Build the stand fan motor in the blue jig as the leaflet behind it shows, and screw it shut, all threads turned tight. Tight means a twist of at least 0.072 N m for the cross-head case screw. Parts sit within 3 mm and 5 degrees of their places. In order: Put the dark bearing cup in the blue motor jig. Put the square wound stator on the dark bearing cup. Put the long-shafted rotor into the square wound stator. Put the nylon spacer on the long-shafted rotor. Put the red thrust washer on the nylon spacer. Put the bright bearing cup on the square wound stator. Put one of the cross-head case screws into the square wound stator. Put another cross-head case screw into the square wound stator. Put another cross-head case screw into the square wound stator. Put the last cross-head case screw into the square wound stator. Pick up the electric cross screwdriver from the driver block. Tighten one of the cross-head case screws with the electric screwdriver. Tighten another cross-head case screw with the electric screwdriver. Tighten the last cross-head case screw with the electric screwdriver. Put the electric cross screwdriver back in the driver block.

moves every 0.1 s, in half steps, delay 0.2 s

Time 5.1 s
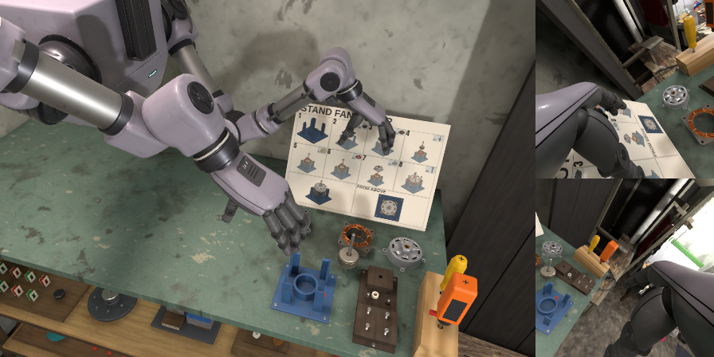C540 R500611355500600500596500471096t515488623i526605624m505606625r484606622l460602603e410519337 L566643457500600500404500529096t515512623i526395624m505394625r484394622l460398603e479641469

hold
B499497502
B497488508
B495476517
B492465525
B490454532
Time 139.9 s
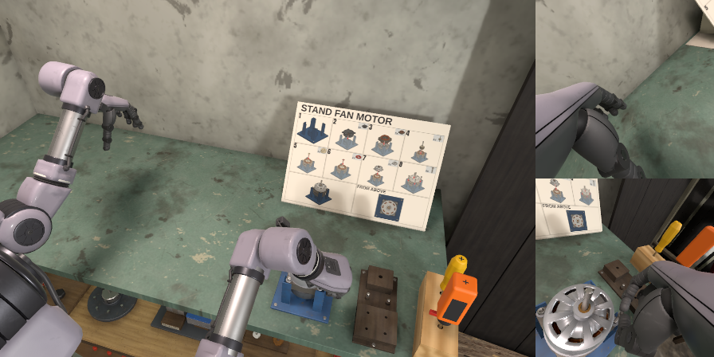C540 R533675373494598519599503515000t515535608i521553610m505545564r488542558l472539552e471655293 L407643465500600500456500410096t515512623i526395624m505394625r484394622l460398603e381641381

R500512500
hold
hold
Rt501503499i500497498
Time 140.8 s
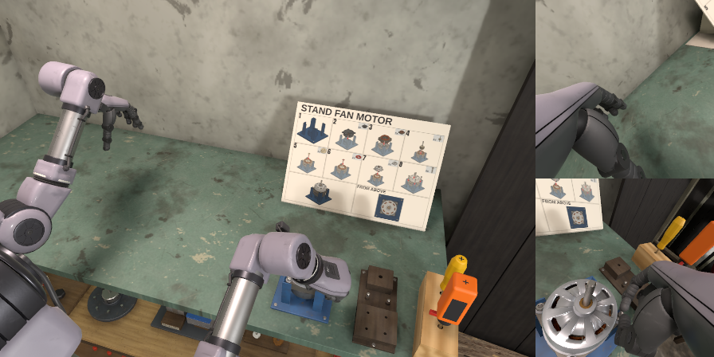C540 R533678373494598519599503515000t515535608i521553609m505545564r488542558l472539552e470656293 L407643465500600500456500410096t515512623i526395624m505394625r484394622l460398603e381641381

Rt500495500i501507500m500500506r500499505l500499505
Rt500497500m500500506r500499505
Rt500499500m500500505r500499505l500499504
R500498500t500501500m500499504l500499503
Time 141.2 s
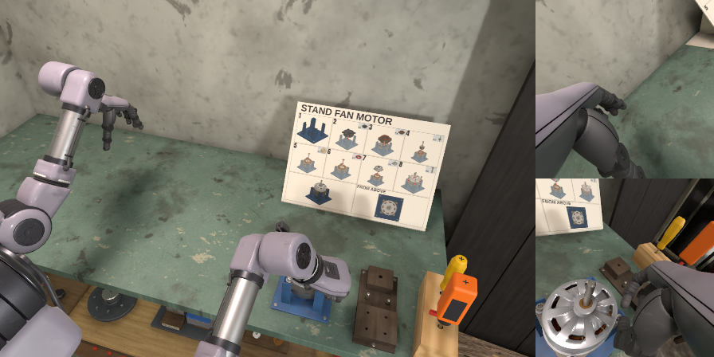C540 R533678373494598519599503515007t515531608i522560609m505544570r489541562l473538556e470656293 L407643465500600500456500410096t515512623i526395624m505394625r484394622l460398603e381641381

R500492500r500499503
R500482500
R500470500m500500501
R500464500498500501500
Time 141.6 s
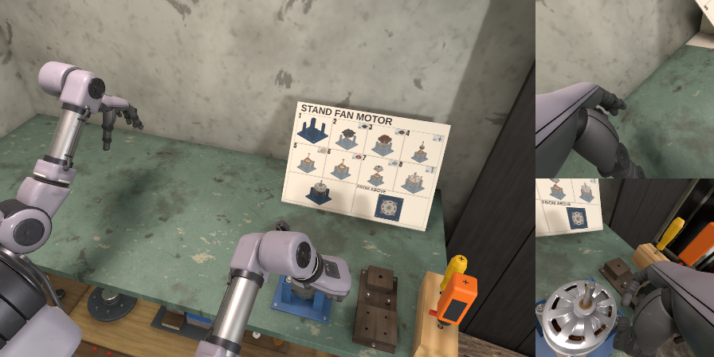C540 R533677373494598519599503515006t515531608i522561609m505543573r489540566l473537559e471656293 L407643465500600500456500410096t515512623i526395624m505394625r484394622l460398603e381641381

R500468500
R500478500
R500488500
hold
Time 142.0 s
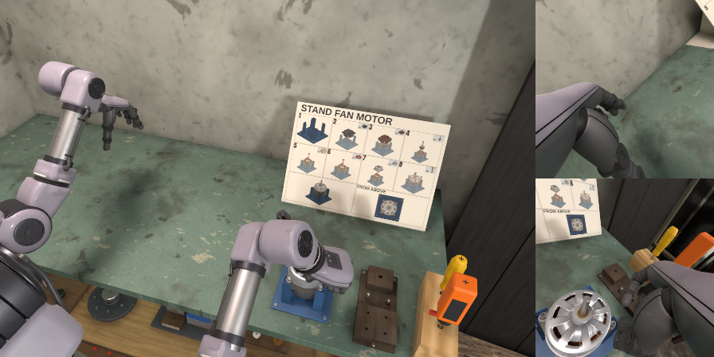C540 R533670373494598519599503515006t515532608i522561609m505543574r489540566l473537559e473654294 L407643465500600500456500410096t515512623i526395624m505394625r484394622l460398603e381641381

R500500500
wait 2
Rt500497504i500505506m500500504r500500501
Rt499486513i501518515m500503521r500498513l500498506
Rt499471516i503534516m500525542r500513541l500501527
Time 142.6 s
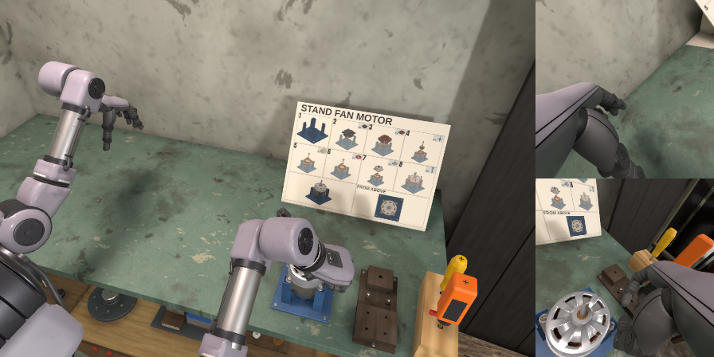C540 R533669373494598519599503515006t515532608i522561610m505543574r489540566l473537559e474654295 L407643465500600500456500410096t515512623i526395624m505394625r484394622l460398603e381641381

Rt500464511i503535508m500549544r497544553l496525546
Rt501470503i502526500m500558529r495561541l489556540
Rt501483498m500534511r496549516l488559518
Rm500518500r498526501
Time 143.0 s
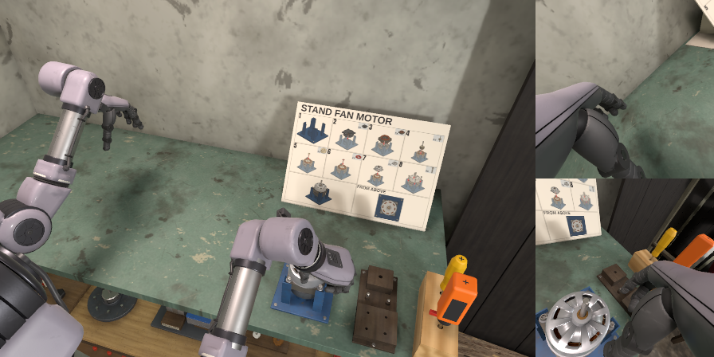C540 R533669373494598519599504515073t514499625i525598626m505576622r488563616l472547598e474654295 L407643465500600500456500410096t515512623i526395624m505394625r484394622l460398603e381641381

Rm500507499r499513498l496518494
Rm500506499
R500498500t500501500i499495501m500498500r500501499l502489504
R500490500t500505501i499491501m500493500r501494500l502493504
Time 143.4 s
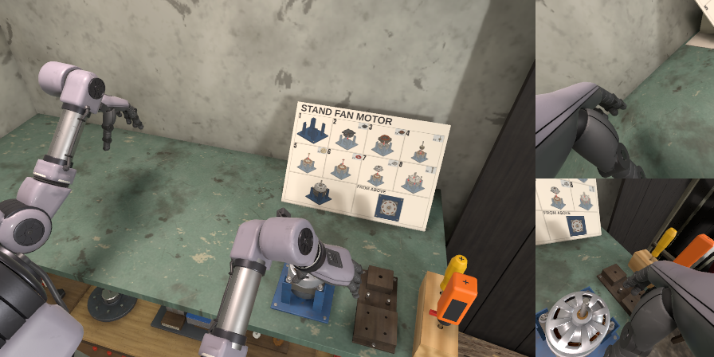C540 R533669373494598519599504515096t515488623i526605624m505605625r484604622l461600604e474654295 L407643465500600500456500410096t515512623i526395624m505394625r484394622l460398603e381641381

R500478500499496498500t500508501i499489501m500489500r501490500
R504460499499490498500t500510501i499490500m500489500r501489500l500498501
R512446498499484498500t500510500i499490500m500489500r501489500l501494502
R528434492497476497500t500511500i499489500m500489500r501490500l502491502
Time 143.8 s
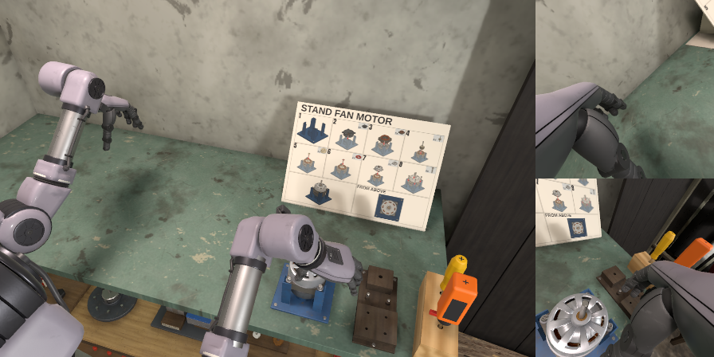C540 R533666373494598518599503517087t515494624i525595626m505597625r485598622l462593607e475653295 L407643465500600500456500410096t515512623i526395624m505394625r484394622l460398603e381641381

R541432486496470495500t500511500i500495500m500490500r501490500l502493501
R555444482495468494500t500506500i500495500m500495500r500496500l501495500
R566456479496464495500t500505500i500497500m500497500r500495500
R567470477496464495500t500501500i500499500
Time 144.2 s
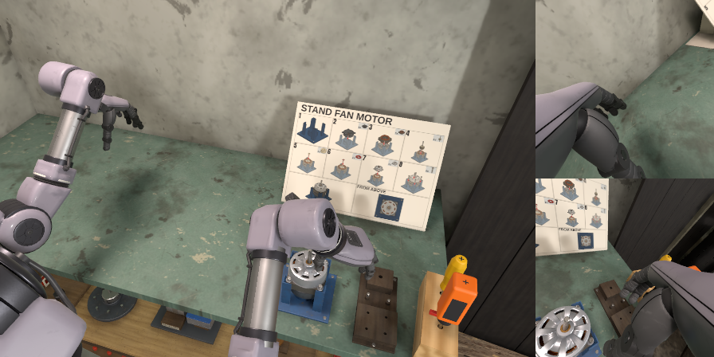C540 R540653371494599515594501535062t515507624i524584626m505583625r486585622l464584610e489644289 L407643465500600500456500410096t515512623i526395624m505394625r484394622l460398603e381641381

R567476477496466495500t500505500i500498500m500498500
R569480479496466495500t500501500i500499500m500499500
R569480479496466495500t500502500
R570480478496464495500
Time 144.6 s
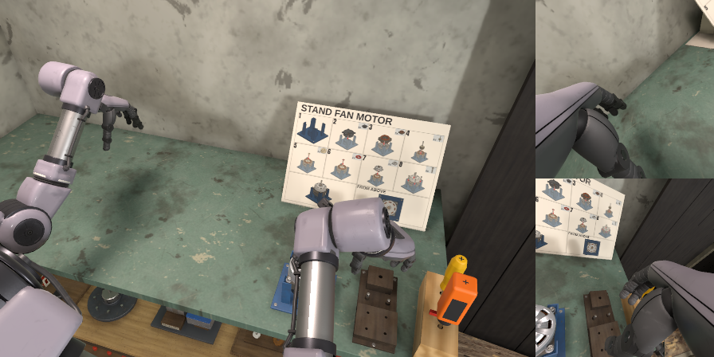C540 R554646366494599509582500558056t515511624i524582625m505581625r486581622l465582610e505623274 L407643465500600500456500410096t515512623i526395624m505394625r484394622l460398603e381641381

R569478476498466494500
R572478476498466494500
R576478475495466494500
R579478476495466494500
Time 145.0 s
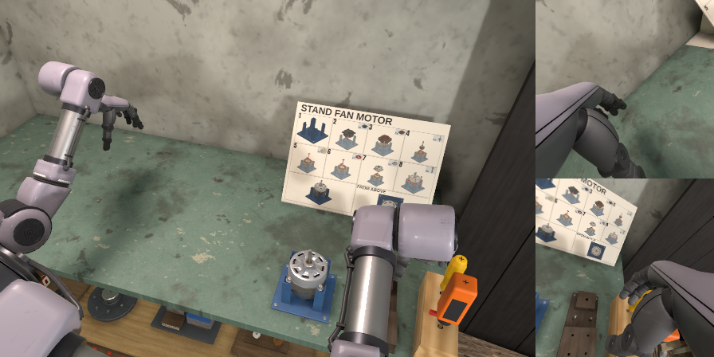C540 R569642361496600505564499577055t515512624i524581626m505581625r486581622l465582610e512608271 L407643465500600500456500410096t515512623i526395624m505394625r484394622l460398603e381641381

R579478473495470494500
R567490477496476495500
R550504484497482497500
R525516492497490497500
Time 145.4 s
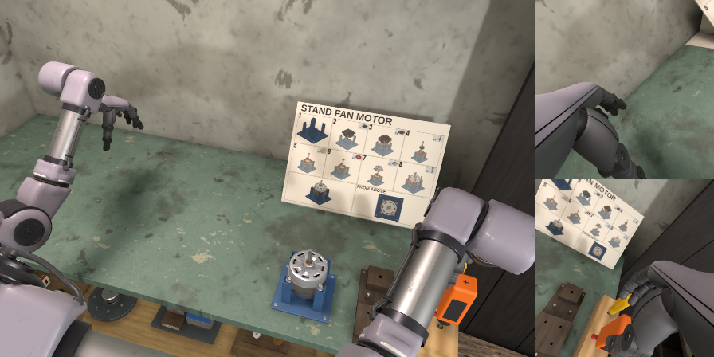C540 R586637355498600501544500590055t515512624i524581626m505581625r486581622l465582610e514609282 L407643465500600500456500410096t515512623i526395624m505394625r484394622l460398603e381641381

R509520498497496497500
R502516499
hold
hold
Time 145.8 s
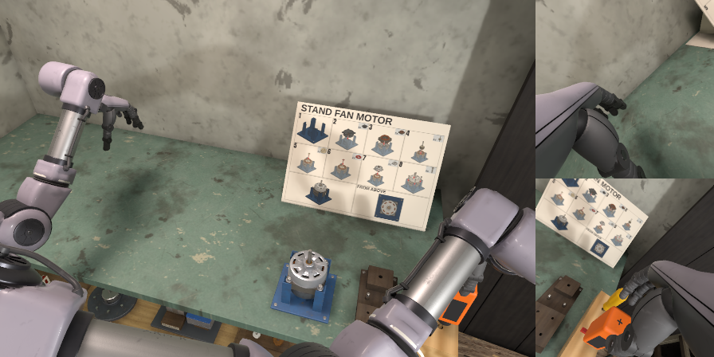C540 R591640354500600500538500593055t515512624i524581626m505581625r486581622l465582610e515610291 L407643465500600500456500410096t515512623i526395624m505394625r484394622l460398603e381641381

hold
R498508501
R498518501
R498530501
R500542500
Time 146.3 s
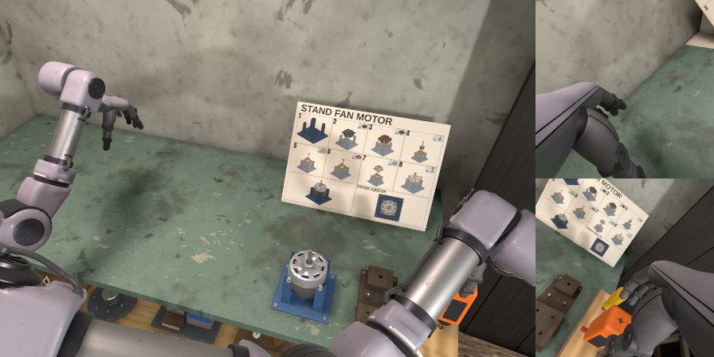C540 R591641354500600500538500593055t515512624i524581626m505581625r486581622l465582610e515610291 L407643465500600500456500410096t515512623i526395624m505394625r484394622l460398603e381641381

R500552500
R500554500502500499500
R500550500
R500538500t500502500i500498500m500498500r500498500l500499500
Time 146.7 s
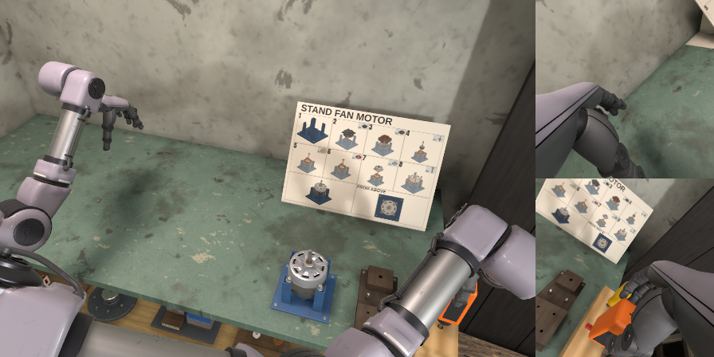C540 R591650354500600500538500593055t515512624i524581626m505581625r486581622l465582610e514613291 L407643465500600500456500410096t515512623i526395624m505394625r484394622l460398603e381641381

R500526500t500505500i500495500m500495500r500495500l501496500
R500518500m500495500l501496500
R500510500t500505500i500495500m500495500r500495500l501496500
Rt500504500i500495500m500495500r500495500l501496500
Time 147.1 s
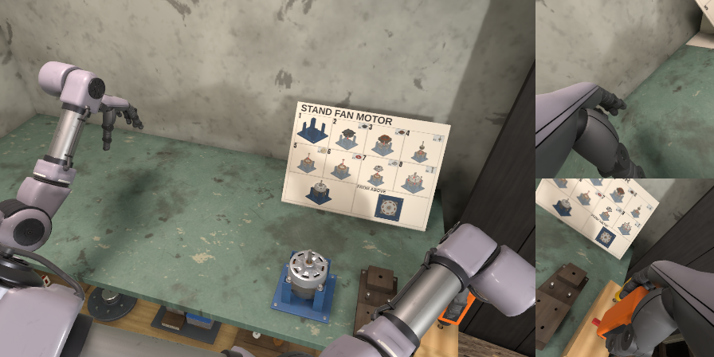C540 R590658354500600500538499593051t515514624i523579626m505579625r486579622l465581610e512616292 L407643465500600500456500410096t515512623i526395624m505394625r484394622l460398603e381641381

Rt500504500i499495500m500495500r501494500l501496500
Rt499504500i499495500m500495500r501494500l501496500
Rt499500500i500499500m500499500r500499500l501496500
Rt501514498i499493499m500497499r500497499l501494500
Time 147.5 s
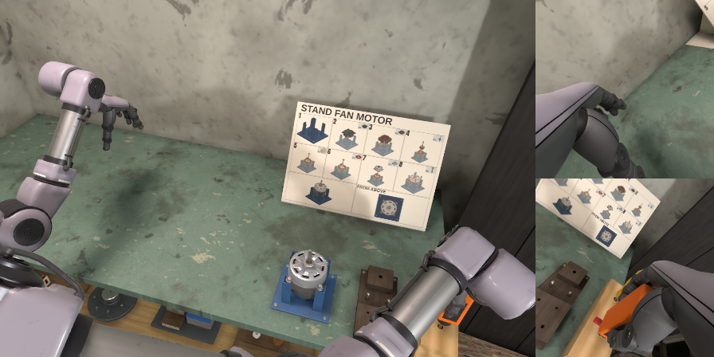C540 R591660354500600500538499593040t515518624i523573626m505573626r487573622l466575609e512617292 L407643465500600500456500410096t515512623i526395624m505394625r484394622l460398603e381641381

Rt502529492i499487496m500494497r500496499
Rt504539486i498481494m500490496r500494498
Rt503537487
Rt503537487i498479494m500488497l500498500
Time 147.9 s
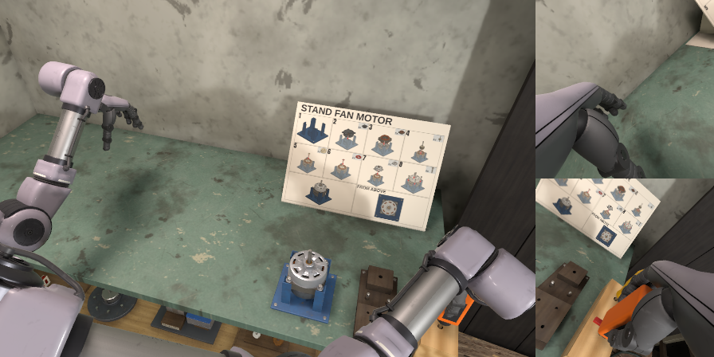C540 R590660354500600500538499593037t515520624i523572626m505572625r487572622l467569610e512617292 L407643465500600500456500410096t515512623i526395624m505394625r484394622l460398603e381641381

hold
hold
R501498502
hold
R501498502
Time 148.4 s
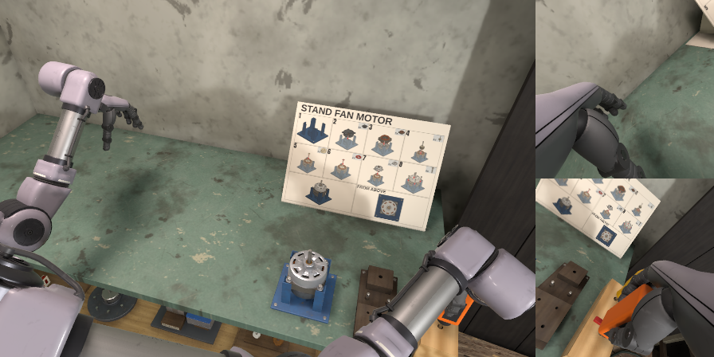C540 R591660354500600500538500593036t515521624i523572625m505572625r487572622l468567610e512617292 L407643465500600500456500410096t515512623i526395624m505394625r484394622l460398603e381641381

hold
hold
R501488502
R500474500
R503452500
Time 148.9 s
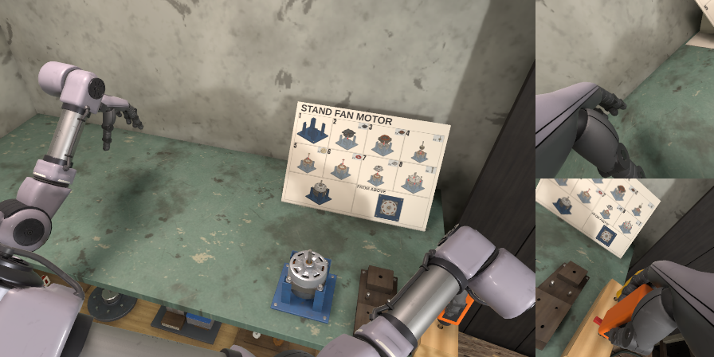C540 R591660354500600500538500593036t515521624i523572625m505572625r487572622l468567610e512617293 L407643465500600500456500410096t515512623i526395624m505394625r484394622l460398603e381641381

R500434500
R493418504
R482408507
R459418516501498502500
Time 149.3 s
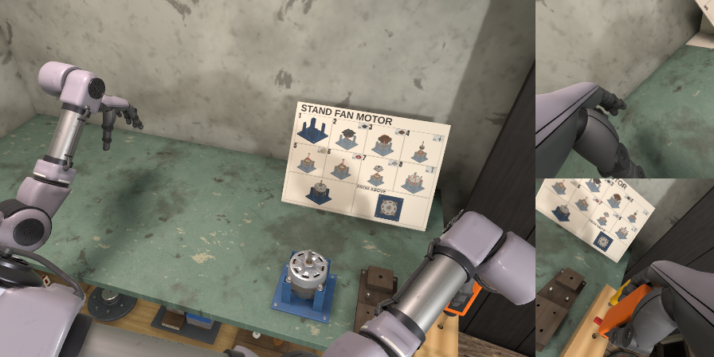C540 R590649354500600500538500592036t515521624i523572625m505572625r487572622l468567610e513614291 L407643465500600500456500410096t515512623i526395624m505394625r484394622l460398603e381641381

R431438524501496502500
R411468528498496501500
R402488533498496501500
R399498535501494502500
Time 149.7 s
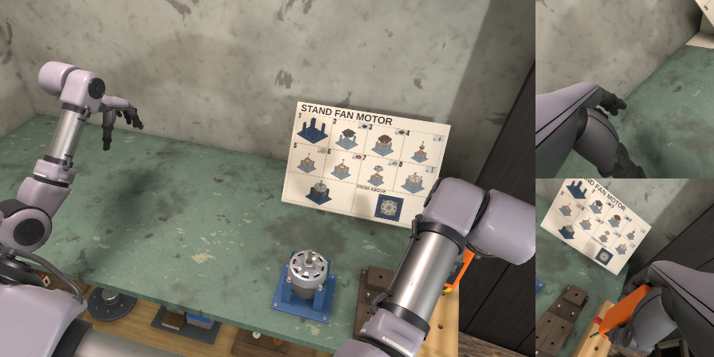C540 R579633358501600500537499593036t515521624i523572625m505572625r487572622l468567610e515608283 L407643465500600500456500410096t515512623i526395624m505394625r484394622l460398603e381641381

R399500535501494502500
R398500534500494503500
R396498535501494504500
R402498533501494502500
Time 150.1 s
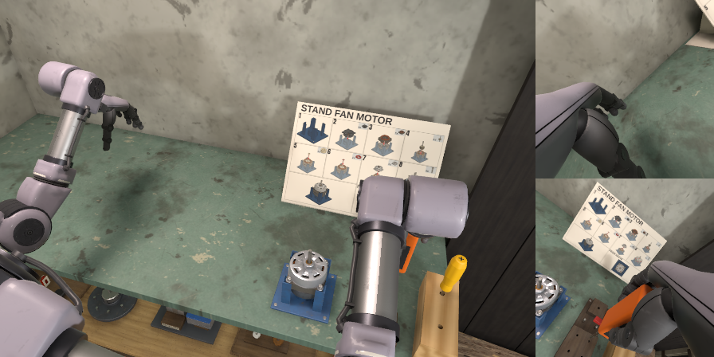C540 R557633365500600500533500594036t515521624i523571625m505572625r487572622l468567610e514603272 L407643465500600500456500410096t515512623i526395624m505394625r484394622l460398603e381641381

R409500532
R421502527501498502500
R440506522500498503500
R466514513
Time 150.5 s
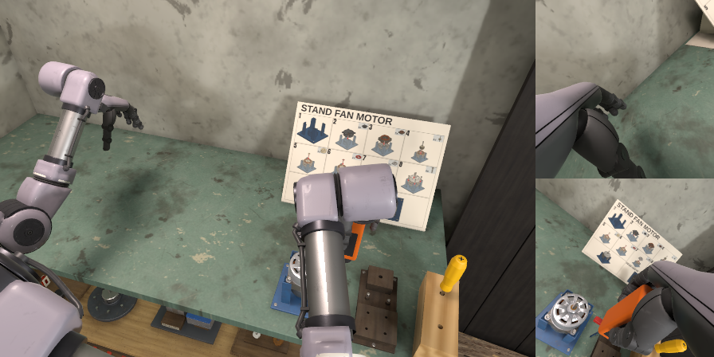C540 R537633372500600500530500595036t515521624i523571625m505572625r487572622l468567610e512609272 L407643465500600500456500410096t515512623i526395624m505394625r484394622l460398603e381641381

R487520506500498500500t504537486r500495499
R500512500
hold
hold
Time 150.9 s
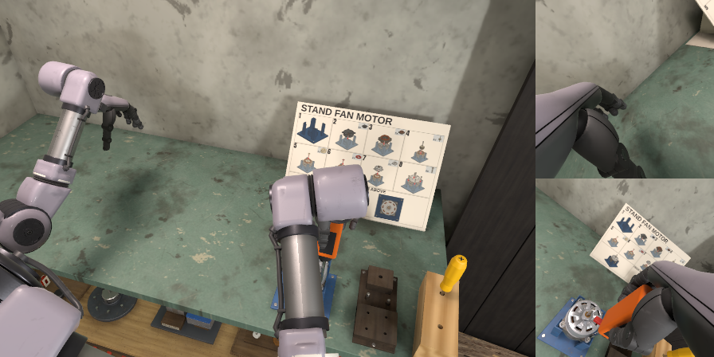C540 R530636374499600500529500596036t515521624i523572625m505572625r487572622l468567610e508619277 L407643465500600500456500410096t515512623i526395624m505394625r484394622l460398603e381641381

hold
R500504500497500500500
R500510503
R498512504
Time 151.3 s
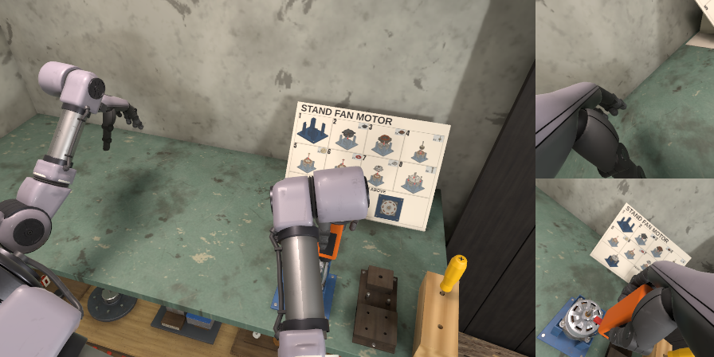C540 R531637374499600500529500596036t515521624i523572625m505572625r487572622l468567610e508619277 L407643465500600500456500410096t515512623i526395624m505394625r484394622l460398603e381641381

R501510502499500498500
R500512500
R499518498
R499518498
